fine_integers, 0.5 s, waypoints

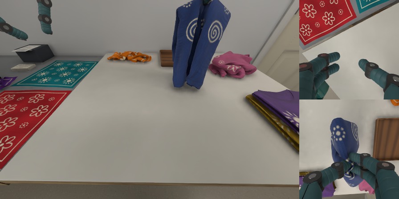R 580 -149 1059, 4 0 -100, 100 0 4, 0, tips 0 -4 141, 12 7 145, -12 8 145. L 470 257 1008, 0 -5 -100, 86 -51 3, 33, tips 0 26 146, 12 -24 147, -12 -25 147. Base. Head 0 42. Camera 192 0 1049, 74 0 -67, 0 -100 0
58016,-14917,105855,22004,22008,363,0,0,-431,14149,1151,737,14459,-1152,788,14484,46952,25677,100838,26868,15387,-403,3339,0,2574,14552,1151,-2433,14704,-1152,-2516,14659,0,0,0,-17,7326

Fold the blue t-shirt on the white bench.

54016,-14911,101855,21553,21591,1287,0,0,1287,13132,1152,-834,13716,-1151,-895,13648,47021,25642,100793,26871,15390,-397,3318,0,2499,14548,1151,-2379,14694,-1152,-2455,14649,7,25,0,-38,7338
